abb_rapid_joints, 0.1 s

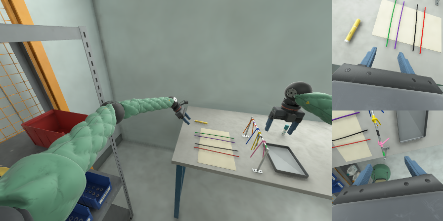R joints 77 41 -68 88 -101 103 36, 884 -260 291, 0 0 -100, 15 -99 0, 90. L joints 80 32 -96 51 -46 59 -79, 1050 241 114, 13 -67 -73, -98 -17 -2, 60. Torso joints 786. Head 24 29. Camera 152 37 721, 79 35 -49, 41 -91 0
T_ROB_R: MoveAbsJ [77.0,41.1,-67.7,88.3,-100.8,102.7,35.5], vmax, fine, tool0;
T_ROB_R: g_MoveTo 90.2;
T_ROB_L: MoveAbsJ [80.1,32.3,-96.2,50.6,-45.8,59.1,-79.4], vmax, fine, tool0;
T_ROB_L: g_MoveTo 59.9;
Set_torso [786.4];
Set_head [23.9,28.9];

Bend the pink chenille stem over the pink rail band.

Stop;
